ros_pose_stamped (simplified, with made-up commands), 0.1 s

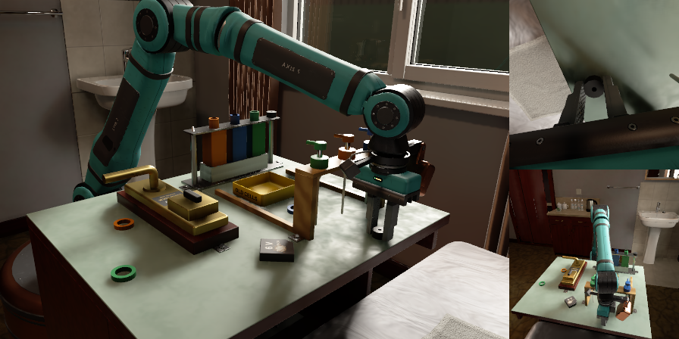R 889 166 14, 0 0 -100, -100 9 0, 25. Camera 1263 -512 386, -68 65 -33, 69 73 1
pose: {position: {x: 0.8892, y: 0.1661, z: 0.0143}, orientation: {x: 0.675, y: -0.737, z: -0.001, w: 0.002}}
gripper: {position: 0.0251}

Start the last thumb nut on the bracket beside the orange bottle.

pose: {position: {x: 0.8880, y: 0.1651, z: 0.0487}, orientation: {x: 0.679, y: -0.734, z: -0.001, w: 0.003}}
gripper: {position: 0.0004}
